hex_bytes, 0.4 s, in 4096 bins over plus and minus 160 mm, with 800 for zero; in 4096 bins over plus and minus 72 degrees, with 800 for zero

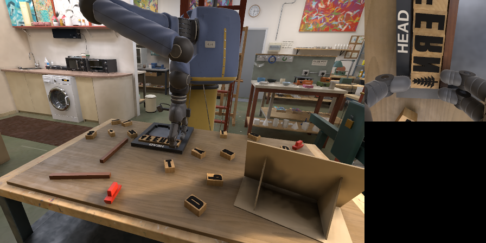R -13 346 656, -2 100 4, 24 -3 97, 43, tips 0 -34 159, 15 32 160, -15 31 161. Base. Camera 1266, 1 36 93, 100 -3 0

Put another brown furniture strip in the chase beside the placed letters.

8057FF7DD800800800B6A8008117F3800800800800800800800800800
